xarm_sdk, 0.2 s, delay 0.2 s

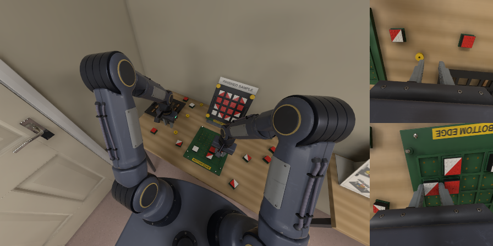R 400 -43 854, 0 0 -100, 14 99 0, 31. L 439 290 908, 0 0 -100, 14 99 0, 31. Base. Camera 42 28 1546, 56 22 -80, 37 -93 0
right.set_servo_cartesian([399.8, -43.3, 854.0, -179.8, 0.0, 172.0])
right.set_gripper_position(241)
left.set_servo_cartesian([439.4, 290.2, 907.7, -179.8, 0.1, 172.1])
left.set_gripper_position(242)
base.move(0.0, 0.0, 0.0)

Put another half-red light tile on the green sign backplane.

right.set_servo_cartesian([399.4, -42.8, 853.7, -179.9, 0.0, 172.0])
right.set_gripper_position(357)
left.set_servo_cartesian([438.7, 260.3, 908.9, -179.7, 0.1, 170.7])
left.set_gripper_position(357)
base.move(0.1, 0.0, 0.0)
